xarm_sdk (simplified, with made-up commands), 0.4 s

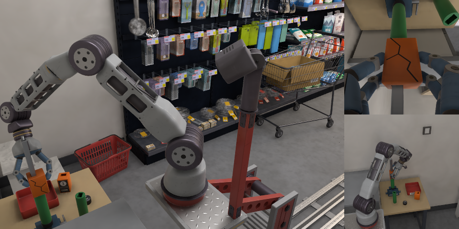R 734 -257 277, 0 58 -82, -100 0 0, 47, tips 19 -31 147, 18 32 146, -18 32 146, -18 -31 146. Camera 770 646 926, -50 -74 -46, -83 56 0
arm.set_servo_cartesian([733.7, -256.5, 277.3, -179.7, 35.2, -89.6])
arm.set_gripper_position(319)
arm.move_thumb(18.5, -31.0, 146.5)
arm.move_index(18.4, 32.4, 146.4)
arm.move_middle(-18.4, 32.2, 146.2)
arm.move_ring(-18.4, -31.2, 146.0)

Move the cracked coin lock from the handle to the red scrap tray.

arm.set_servo_cartesian([733.9, -256.4, 312.2, -179.7, 35.3, -89.6])
arm.set_gripper_position(218)
arm.move_thumb(18.5, 1.7, 132.3)
arm.move_index(18.4, -14.4, 123.2)
arm.move_middle(-18.4, -14.6, 124.0)
arm.move_ring(-18.4, 14.5, 123.8)
